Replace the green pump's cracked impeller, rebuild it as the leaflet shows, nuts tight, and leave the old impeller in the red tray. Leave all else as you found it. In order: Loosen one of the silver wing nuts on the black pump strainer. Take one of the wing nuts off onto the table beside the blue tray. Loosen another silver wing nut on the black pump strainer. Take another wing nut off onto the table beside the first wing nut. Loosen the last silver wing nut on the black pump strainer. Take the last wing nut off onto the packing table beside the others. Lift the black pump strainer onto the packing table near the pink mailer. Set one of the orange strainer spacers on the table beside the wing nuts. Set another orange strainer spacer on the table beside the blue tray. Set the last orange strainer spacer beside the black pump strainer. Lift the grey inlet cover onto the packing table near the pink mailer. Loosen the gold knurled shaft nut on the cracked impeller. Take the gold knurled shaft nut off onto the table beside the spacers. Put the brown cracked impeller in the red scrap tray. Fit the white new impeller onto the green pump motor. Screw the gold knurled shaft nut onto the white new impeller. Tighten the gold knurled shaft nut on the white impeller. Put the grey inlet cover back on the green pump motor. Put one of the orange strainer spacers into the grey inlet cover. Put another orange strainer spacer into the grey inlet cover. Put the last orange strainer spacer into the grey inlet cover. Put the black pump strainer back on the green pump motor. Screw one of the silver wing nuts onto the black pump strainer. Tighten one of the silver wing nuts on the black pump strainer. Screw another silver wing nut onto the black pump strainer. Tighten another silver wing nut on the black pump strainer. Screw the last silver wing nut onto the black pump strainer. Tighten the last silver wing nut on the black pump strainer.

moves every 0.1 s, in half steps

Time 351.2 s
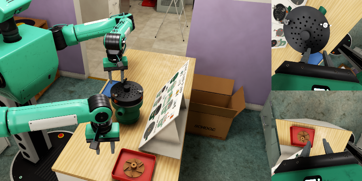C538 R473675380500600500400500493042e382615360 L477667480501600500401501485044e485629571

L486498540
L502498542e492502536
L518500538e492504534
L534500524e496506516
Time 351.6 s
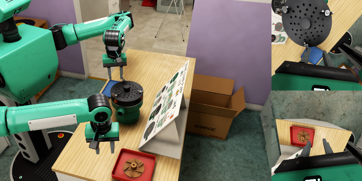C538 R473675380500600500400500493042e382615360 L477667487501600499401501485044e483629578

L542500506e500504500
L534498484
L520498466
L506498456
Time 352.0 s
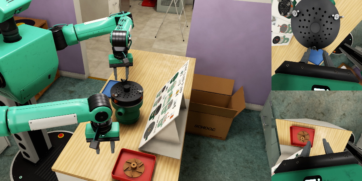C538 R473675381500600500400500493042e382616360 L484667485500600500401500485044e484630576

L496498454
L478500464
L462498480
L458498504
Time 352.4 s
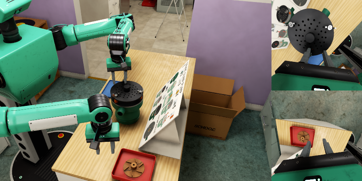C538 R473675380500600500400500493042e382616360 L481667478501600500401501485044e485629569

L462498524
L474498536
L486498540
L504500542
